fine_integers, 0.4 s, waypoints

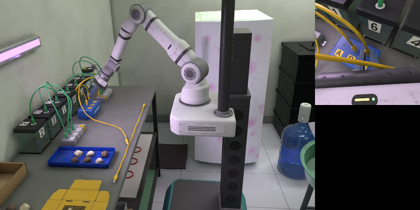R 682 -113 904, 61 38 -70, 53 -85 0, 11. Base. Camera 7 1367 1518, 17 -90 -41, -99 -16 -5
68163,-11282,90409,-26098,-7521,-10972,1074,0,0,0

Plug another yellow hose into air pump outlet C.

68163,-11282,89009,-26107,-7634,-10981,0,45,0,2
